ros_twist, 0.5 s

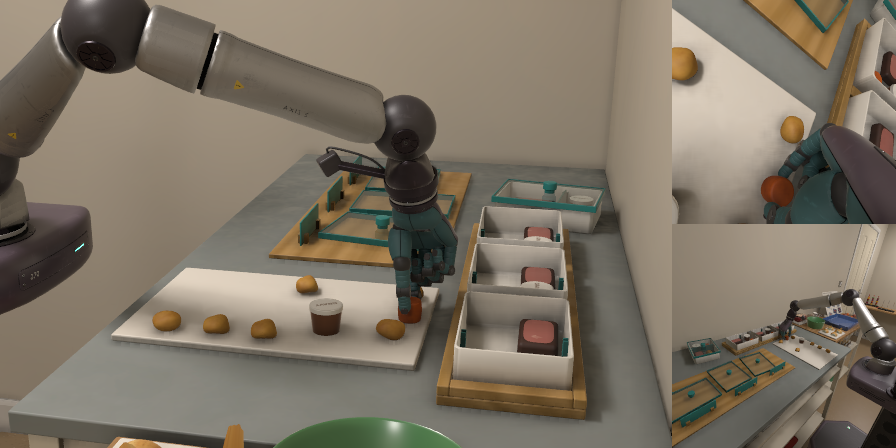R 651 27 884, 4 -34 -94, 13 94 -33, 15, tips 15 26 124, 15 68 125, 7 44 69, -10 40 61, -21 40 55. Base. Camera 800 -1045 1322, -21 93 -30, 97 22 0

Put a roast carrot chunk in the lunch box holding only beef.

twist: {linear: {x: 0.006, y: -0.006, z: 0.085}, angular: {x: 0.00, y: 0.00, z: -0.02}}
gripper: {position: 0.000}
thumb: {thumb_x: 0.000, thumb_y: 0.004, thumb_z: -0.001}
index: {index_x: 0.001, index_y: -0.003, index_z: -0.001}
middle: {middle_x: 0.000, middle_y: 0.000, middle_z: -0.004}
ring: {ring_x: 0.000, ring_y: 0.002, ring_z: -0.001}
little: {little_x: -0.002, little_y: 0.000, little_z: -0.002}
cmd_vel: {linear: {x: 0.000, y: 0.000}, angular: {z: 0.000}}
